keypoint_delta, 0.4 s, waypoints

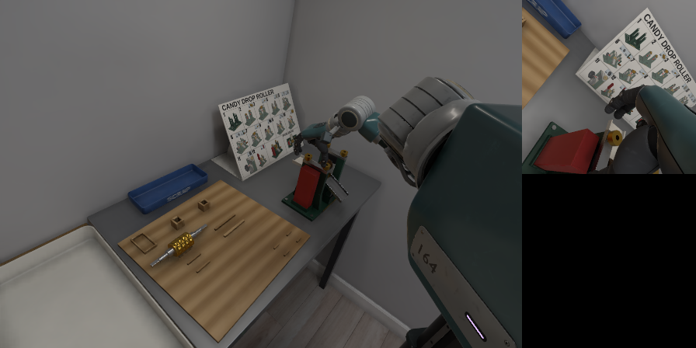R 206 476 741, 13 98 14, -74 0 67, 79, tips 15 -1 124, 24 93 126, 6 94 125, -10 40 66, -22 39 60. Base. Camera 703, 6 60 80, 99 -11 0

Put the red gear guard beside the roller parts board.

R512513504496501506502500499t500503500i500499500m500498500r500500501l501500500 B500500500
